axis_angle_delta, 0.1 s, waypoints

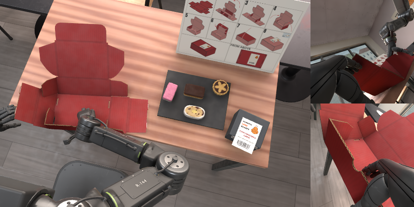R 345 -45 823, -17 -1 -98, 80 58 -14, 81, tips 13 -7 103, 18 88 105, 3 89 105, -10 90 103, -24 87 86. L 305 203 859, 56 -64 -52, -34 40 -85, 81, tips 13 10 103, 17 -88 104, 3 -89 105, -10 -90 102, -24 -88 86. Base. Camera 194 -362 1812, 29 8 -95, 23 -97 -1

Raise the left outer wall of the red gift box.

right position: -0.3 -0.2 -0.7; rotation: -0.45 0.89 -0.03 1.3; gripper: 6.8; thumb: 0.0 0.1 0.0; index: 0.0 0.1 0.0; middle: 0.0 -0.7 0.3; ring: 0.0 0.0 0.0; little: 0.0 0.1 0.0
left position: 3.2 -3.4 2.0; rotation: -0.24 -0.18 -0.95 5.3; thumb: 0.0 -0.1 0.0; index: 0.0 0.1 0.0; middle: 0.0 0.1 0.1; ring: 0.0 0.0 0.0
base: 0.0 0.1 0.0
